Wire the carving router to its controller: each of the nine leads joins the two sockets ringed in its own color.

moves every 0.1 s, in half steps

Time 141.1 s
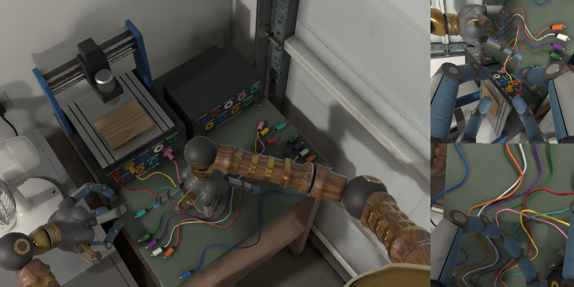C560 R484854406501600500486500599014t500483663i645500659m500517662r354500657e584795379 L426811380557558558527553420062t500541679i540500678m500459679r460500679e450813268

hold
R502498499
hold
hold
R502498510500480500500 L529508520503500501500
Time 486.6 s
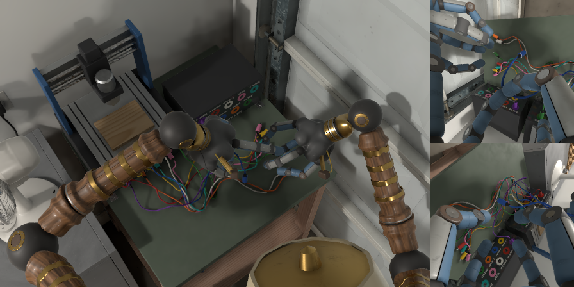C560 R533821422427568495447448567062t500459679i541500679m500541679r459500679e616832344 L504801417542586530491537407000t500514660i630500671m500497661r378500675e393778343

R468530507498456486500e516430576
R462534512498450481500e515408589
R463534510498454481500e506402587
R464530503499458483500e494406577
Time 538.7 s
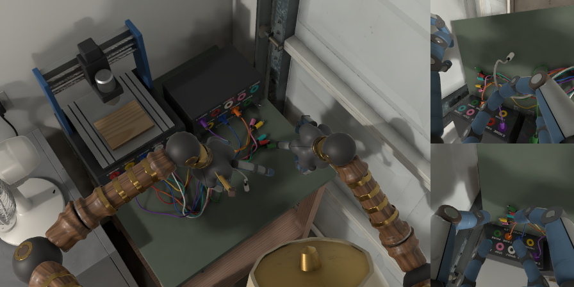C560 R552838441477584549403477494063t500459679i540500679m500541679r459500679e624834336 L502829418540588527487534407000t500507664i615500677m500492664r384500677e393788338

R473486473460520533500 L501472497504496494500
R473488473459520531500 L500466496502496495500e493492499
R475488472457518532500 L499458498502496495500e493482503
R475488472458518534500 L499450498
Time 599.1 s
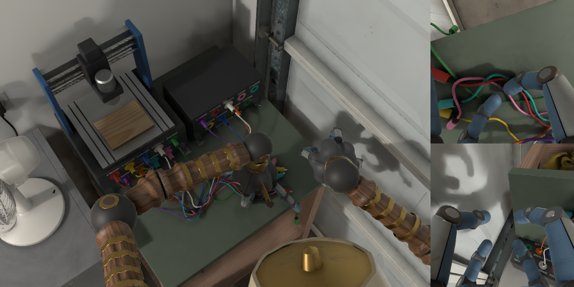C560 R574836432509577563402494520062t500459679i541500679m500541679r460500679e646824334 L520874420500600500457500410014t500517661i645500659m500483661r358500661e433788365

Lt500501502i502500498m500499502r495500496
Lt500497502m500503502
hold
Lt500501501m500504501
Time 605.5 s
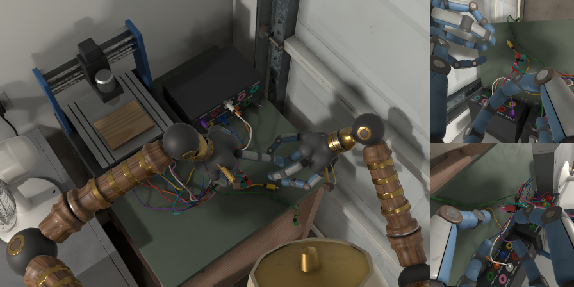C560 R537832419426567496449448568062t500459679i541500679m500541679r460500679e621836336 L505809414543586530491537407000t500514662i623500675m500498662r384500677e391780341

hold
hold
hold
hold
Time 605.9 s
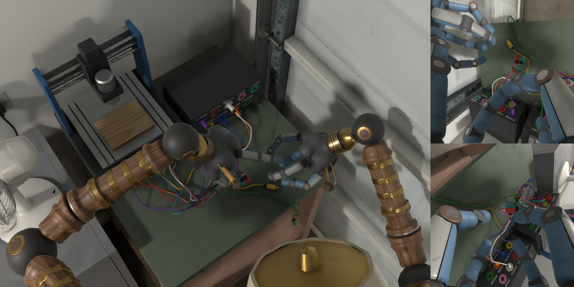C560 R537832419426567496449448568062t500459679i541500679m500541679r460500679e621836336 L505809414543586530491537407000t500514662i623500675m500498662r384500677e391780341

hold
R495488504 L501488497
R491476510 L501478497
R488472512 L501474497
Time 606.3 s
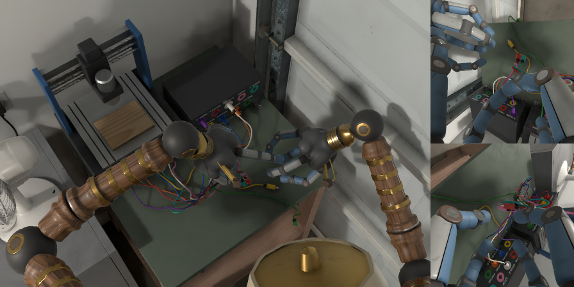C560 R535829421426567496449448568062t500459679i541500679m500541679r460500679e622834339 L505806414542586530491537407000t500514662i623500675m500498662r384500677e391779341

R488474512 L501476497
R490474513 L501476497
R492476512 L501476497
R493484505 L501474497
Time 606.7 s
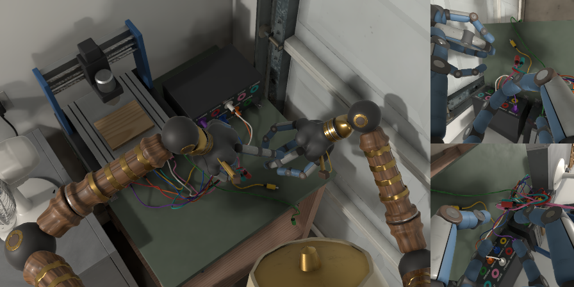C560 R533824424426567496449448568062t500459679i541500679m500541679r460500679e622830344 L505801414543586530491537407000t500514662i623500675m500498662r384500677e392777343

L501476497
R501498497 L501484497
hold
hold
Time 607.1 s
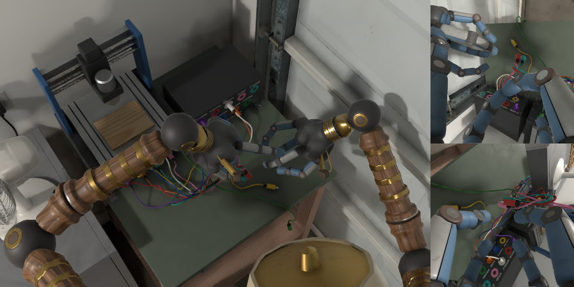C560 R533823424426567496449448568062t500459679i541500679m500541679r460500679e622830345 L506799414542586530491537407000t500514662i623500675m500498662r384500677e392775343

hold
hold
hold
hold
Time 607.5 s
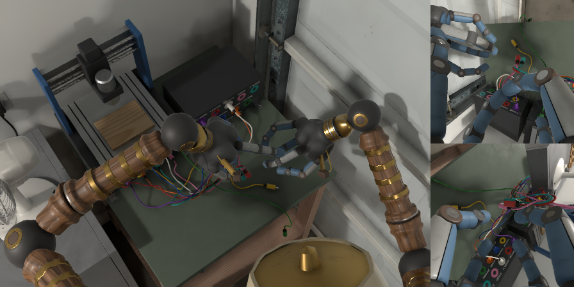C560 R533823424426567496449448568062t500459679i541500679m500541679r460500679e622830344 L506799414543586530491537407000t500514662i623500675m500498662r384500677e392775343

hold
hold
hold
hold
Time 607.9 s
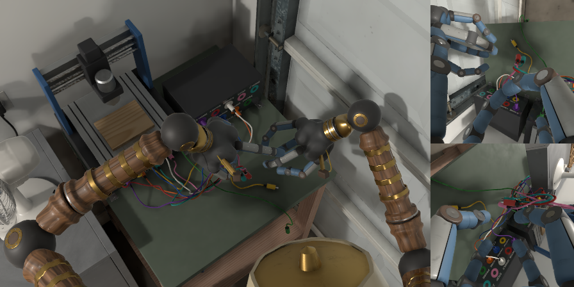C560 R533823424426567496449448568062t500459679i541500679m500541679r460500679e621830344 L506799414543586530491537407000t500514662i623500675m500498662r384500677e392775343

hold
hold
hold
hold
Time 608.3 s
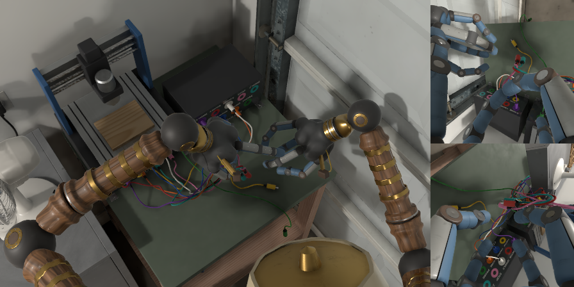C560 R533823424426567496449448568062t500459679i541500679m500541679r460500679e621830344 L506799414543586530491537407000t500514662i623500675m500498662r384500677e392775343

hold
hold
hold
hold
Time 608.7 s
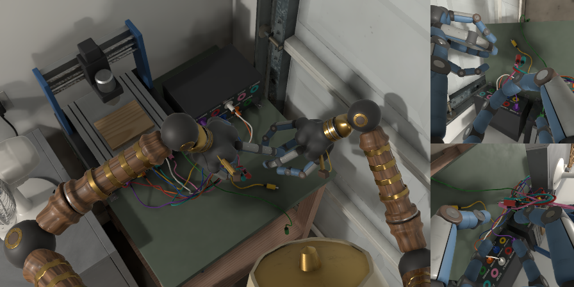C560 R533823424426567496449448568062t500459679i541500679m500541679r460500679e621830344 L506799414543586530491537407000t500514662i623500675m500498662r384500677e392775343

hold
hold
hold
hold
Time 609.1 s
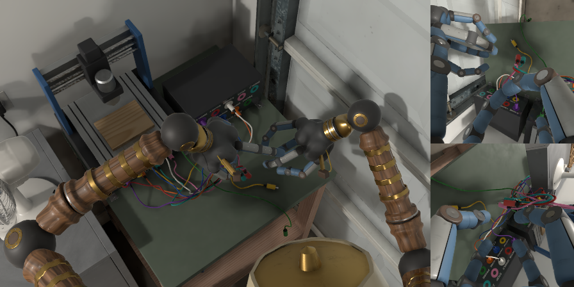C560 R533823424426567496449448568062t500459679i541500679m500541679r460500679e621830344 L506799414543586530491537407000t500514662i623500675m500498662r384500677e392775343

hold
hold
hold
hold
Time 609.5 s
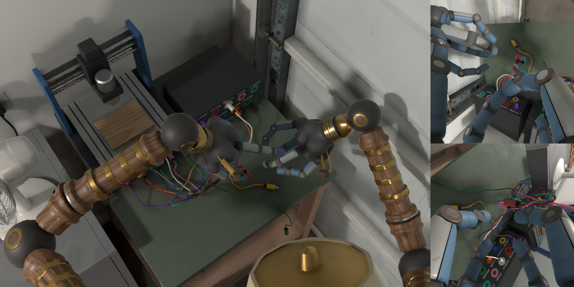C560 R533823424426567496449448568062t500459679i541500679m500541679r460500679e621830344 L506799414543586530491537407000t500514662i623500675m500498662r384500677e392775343

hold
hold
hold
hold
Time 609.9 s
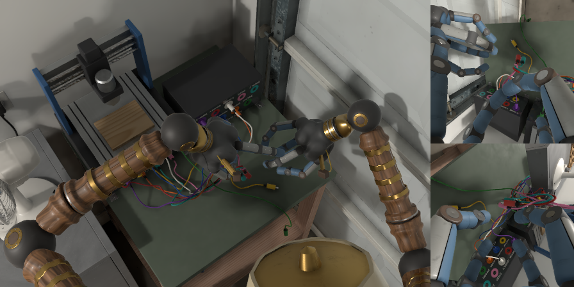C560 R533823424426567496449448568062t500459679i541500679m500541679r460500679e621830344 L506799414543586530491537407000t500514662i623500675m500498662r384500677e392775343

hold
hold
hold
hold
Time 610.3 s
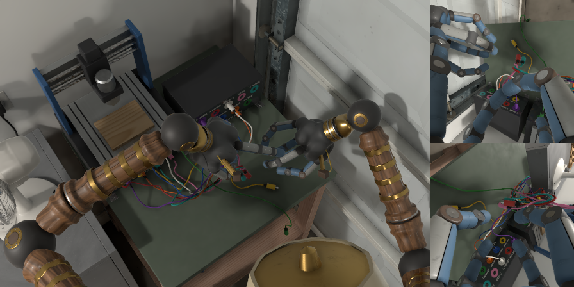C560 R533823424426567496449448568062t500459679i541500679m500541679r460500679e621830344 L506799414543586530491537407000t500514662i623500675m500498662r384500677e392775343

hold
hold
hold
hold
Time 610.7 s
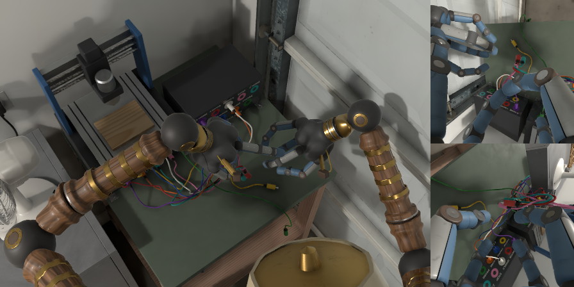C560 R533823424426567496449448568062t500459679i541500679m500541679r460500679e621830344 L506799414543586530491537407000t500514662i623500675m500498662r384500677e392775343

R480518500504482489500
R460538504508466479500
R452544506508464474500
R456540500507468477500e478452554
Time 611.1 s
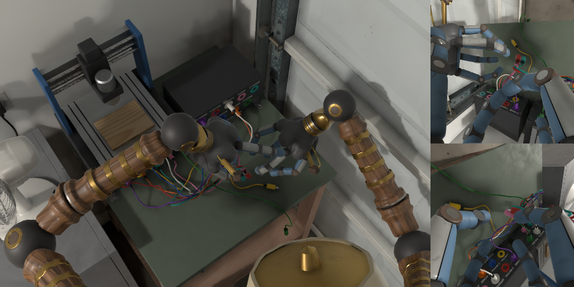C560 R525832424439577484428454552062t500459679i541500679m500541679r460500679e618823353 L505799415542586530491536407000t500514662i623500675m500498662r384500677e392775343

R460530494508476483500
R466522491506484489500t500504500i497500500m500497500r503500500
R466518487503488492500t500510500i491500500m500491500r509500500
R467514484502492495500t500513500i488500500m500488500r513500500
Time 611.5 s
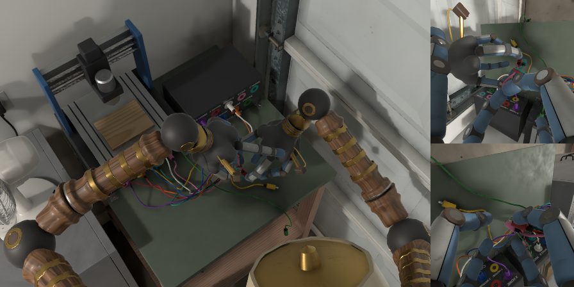C560 R518837422448583479418459541050t500466680i536500679m500536679r465500679e614818359 L506799414543586530491537407000t500514662i623500675m500498662r384500677e392775343

R469514483503494497500t500513500i487500500m500487500r513500500
R471512484503496497500t500507499i494500499m500494499r506500499
R483506490t500507499i500500499m500500499r507500499
R496500495500500500500t500506500i502500500r506500500
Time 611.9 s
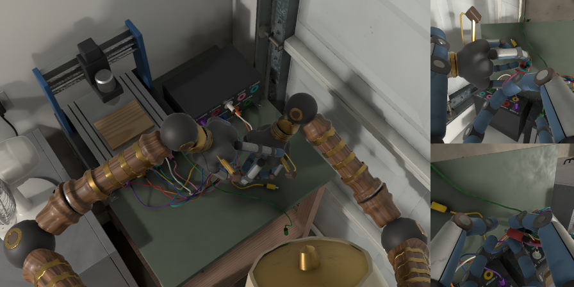C560 R513840420450584479417460538031t500478679i528500678m500528678r475500679e610818360 L505799414543585530491537407000t500514662i623500675m500498662r384500677e392775343

R501498497t500505500r505500500
Rt500505500r505500500
Rt500505500r506500500
Rt500505500
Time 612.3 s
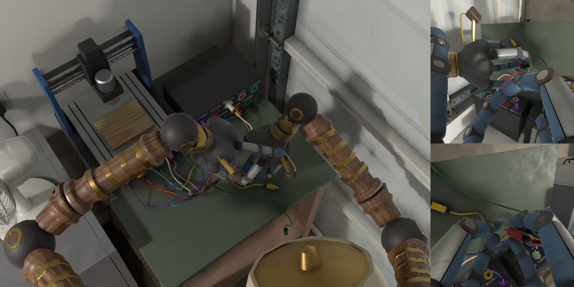C560 R513840420450584479417460538026t500485679i529500679m500530679r482500679e610818360 L505799414543585530491537407000t500514662i623500675m500498662r384500677e392775343

Rt500505500r506500500
Rt500505500r506500500
Rt500505500r506500500
Rt500506500r507500499
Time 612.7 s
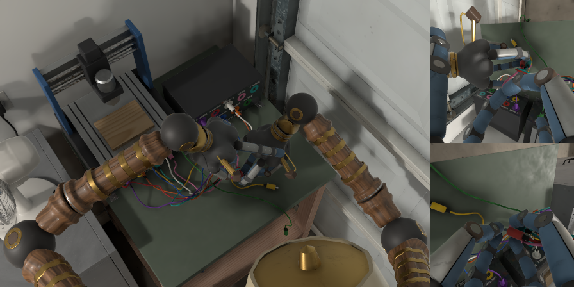C560 R513840420450584479417460538020t500490680i529500679m500530679r487501680e610818360 L505799414543585530491537407000t500514662i623500675m500498662r384500677e392775343

Rr508499499
Rt500504497i494500498m500495498r508499496
Rt500503499i497500500m500498501r506498498
Ri495500500m500496501 Lm500511492
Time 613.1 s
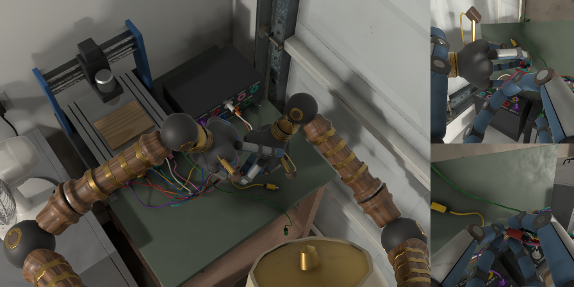C560 R513840420450584479417460538016t500492680i527500679m500528679r488502681e610818360 L505799414543585530491537407000t500514662i623500675m500498662r384500677e392775343

Ri496500500m500497501
Ri495500500m500494500
Ri495500500m500494499
Rt500502498i495500500m500494499
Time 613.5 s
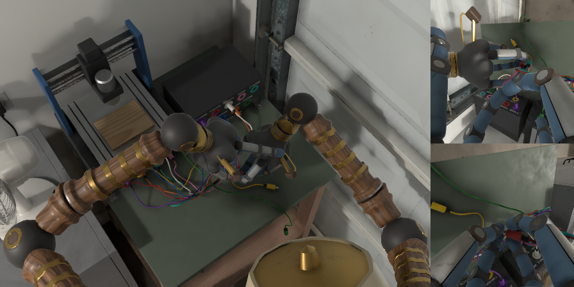C560 R513840420450584479417460538011t500492681i522500679m500522679r488502682e610818360 L505799414543585530491537407000t500514663i623500675m500498663r384500677e392775343

Ri494500500m500494500
Rt500508496i494500497m500494497r512498494
Rt500517491i483501489m501483490r524498485
Rt500522487i473501482m501473482r530500479
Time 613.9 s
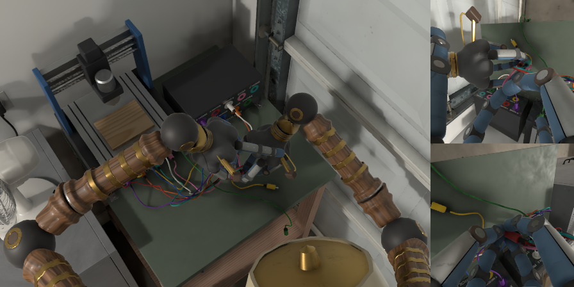C560 R513840420450584479417460538005t500496679i518499678m499520678r492502680e610818360 L505799414543585530491537407000t500514663i623500675m500498663r384500677e392775343

Rt500517490i480501488m501479487r526498483
Rt500516490i482501489
hold
Ri483501490
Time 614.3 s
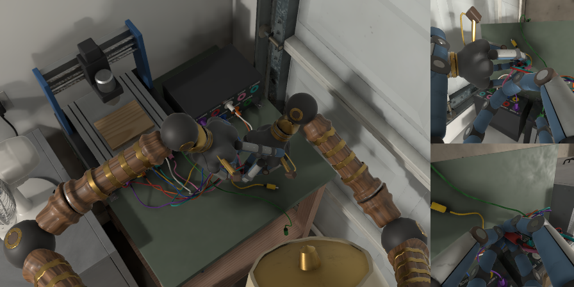C560 R513840420450584479417460538004t500496679i517499677m499520678r493503680e610818360 L505799414543585530491537407000t500514663i623500675m500498663r384500677e392775343

hold
Ri483502490
hold
Rt500510494i490501494m501487493r516498490
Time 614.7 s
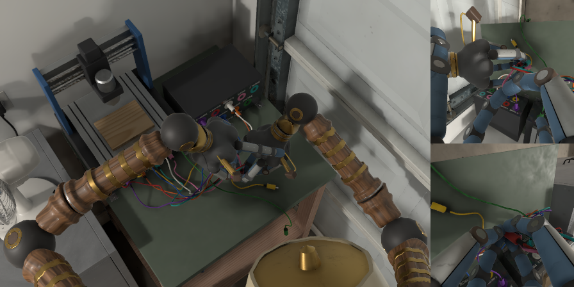C560 R513840420450584479417460538004t500496679i517499677m499520678r493503680e610818360 L505799414543585530491537407000t500514663i623500675m500498663r384500677e392775343

Rt500502499i498500499m500498499r503500499
Rt500499500i501500500m500501500r499500500
Rt500498500i501500500m500501500r498500500
Rt500498499i501500499m500501499r498500499
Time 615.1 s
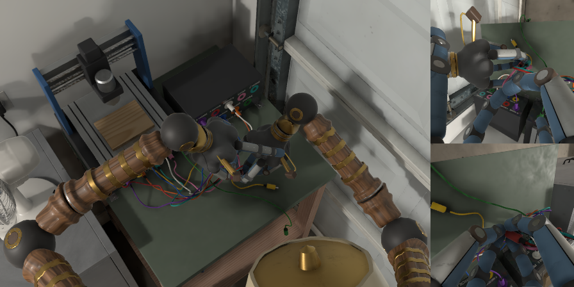C560 R513840420450584479417460538009t500494679i520499678m499523679r491503680e610818360 L505799414543585530491537407000t500514663i623500675m500498663r384500677e392775343

Rt500497499i502500499m500501499r497501499
Rt500488500i508500500m500507499r488500499
Rt500482502i515501501m501514500r483499500
Rt500482500i518501501m501517500r481498500
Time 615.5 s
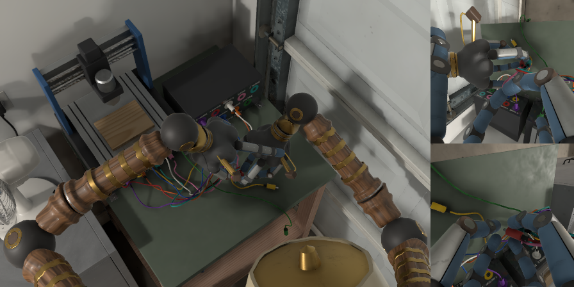C560 R513840420450584479417460538033t500480679i530499678m499532678r479503679e610818360 L505799414543585530491537407000t500514663i623500675m500498663r384500677e392775343

Rt500482500i519501501m501518501r482498501
Rt500482500i518500501m500517501r483499501
Rt500487500i511500500m500510500r488499500
Ri504500500m500503500
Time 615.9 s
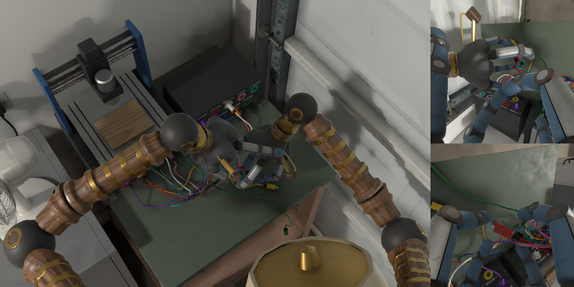C560 R513840420450584479417460538070t500460679i548500679m500549679r460501679e610818360 L505799414543585530491537407000t500514663i623500675m500498663r384500677e392775343

Ri499500500m500498500r498499500
Ri497500500m500497500
Ri496500500m500496500
Ri495500500m500496500
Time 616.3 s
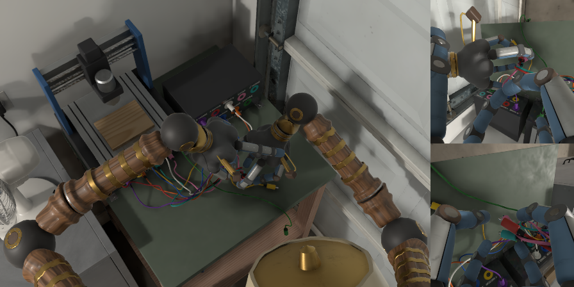C560 R513840420450584479417460538067t500459679i545500679m500546679r459500679e610818360 L505799414543585530491537407000t500514663i623500675m500498663r384500677e392775343

Ri495500500m500495500
Rm500496500
Rm500497500
R506496499
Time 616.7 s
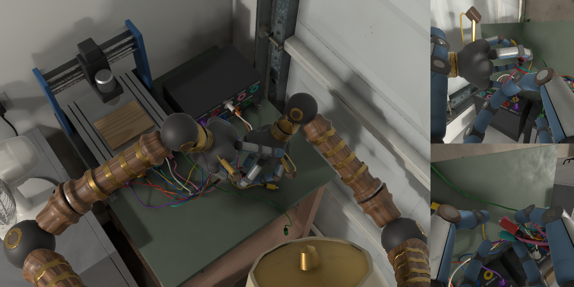C560 R513840420450584479417460538063t500459679i541500679m500541679r459500679e610818360 L505799414543585530491537407000t500514663i623500675m500498663r384500677e392775343

R519492505499502503500
R531486510499504503500
R536484513500506504500
R536480513498508505500
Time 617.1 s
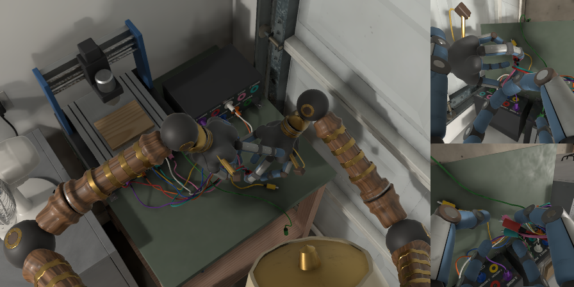C560 R519837423447582480419458542063t500459679i541500679m500541679r459500679e613818359 L505799414543585530491537407000t500514663i623500675m500498663r384500677e392775343

R536478508497512508500
R539472505496518511500e528510483
R542464501494524516500
R545458498494530520500
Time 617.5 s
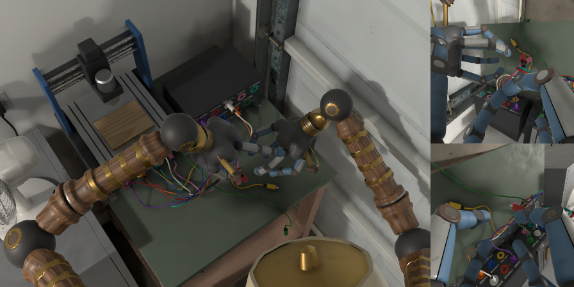C560 R527830424437576486431453555063t500459679i541500679m500541679r459500679e619822355 L505799414543585530491537407000t500514663i623500675m500498663r384500677e392775343

R547456492491536524500
R540460491492532521500
R521478493497518512500
hold
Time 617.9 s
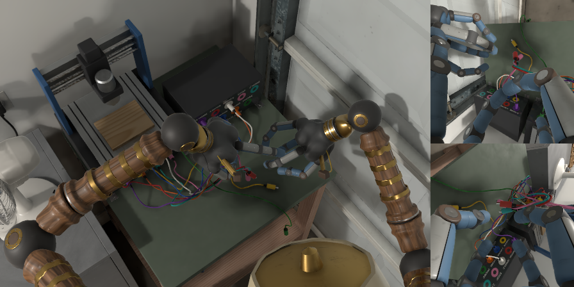C560 R533823423426567497449447568063t500459679i541500679m500541679r459500679e622829344 L506799414543585530491537407000t500514663i623500675m500498663r384500677e392775343

hold
hold
hold
hold
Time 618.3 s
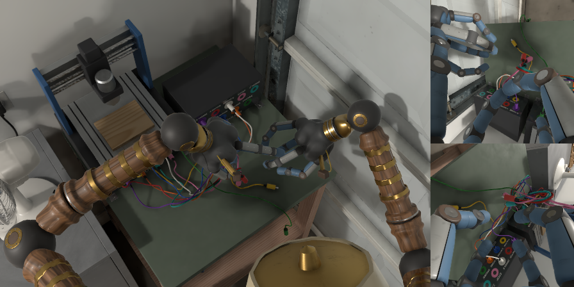C560 R533824424426567496449448568063t500459679i541500679m500541679r459500679e622830344 L506799414543586530491537407000t500514663i623500675m500498663r384500677e392775343

hold
hold
hold
hold
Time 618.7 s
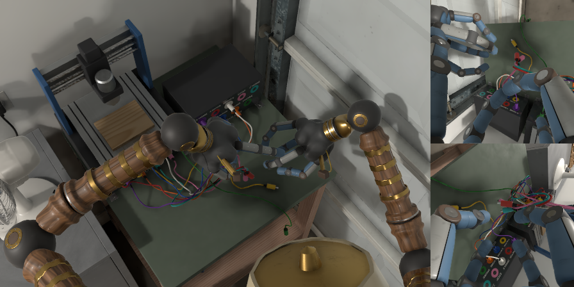C560 R533824424426567496449448568063t500459679i541500679m500541679r459500679e622830344 L506799414543586530491537407000t500514663i623500675m500498663r384500677e392775343

hold
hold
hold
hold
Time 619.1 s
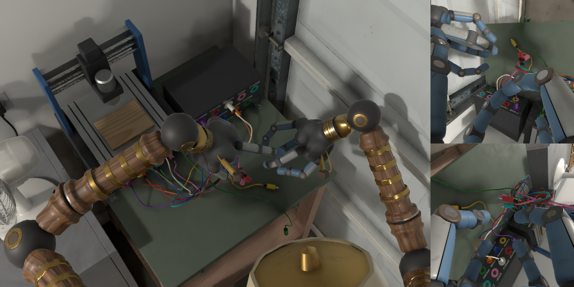C560 R533823424426567496449448568063t500459679i541500679m500541679r459500679e622830344 L506799414543586530491537407000t500514663i623500675m500498663r384500677e392775343

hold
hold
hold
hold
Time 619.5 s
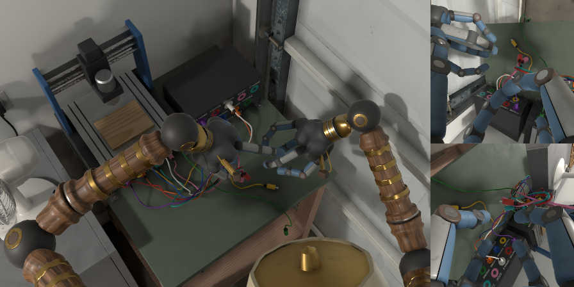C560 R533824424426567496449448568063t500459679i541500679m500541679r459500679e622830344 L506799414543586530491537407000t500514663i623500675m500498663r384500677e392775343

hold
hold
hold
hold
